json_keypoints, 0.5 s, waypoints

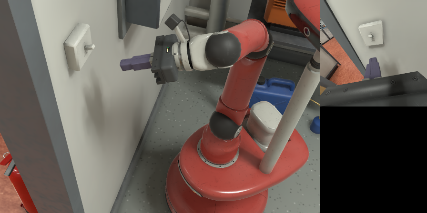R 456 24 1120, 79 -52 -33, -55 -83 0, 0. Camera 714 613 1753, -33 -54 -77, -88 47 4
{"arm": {"points": [361.2, 86.5, 1159.2, 461.3, 32.5, 1119.6, 450.3, 15.8, 1119.6]}}

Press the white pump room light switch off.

{"arm": {"points": [385.4, 73.1, 1202.7, 483.4, 20.9, 1155.9, 472.1, 3.8, 1155.9]}}
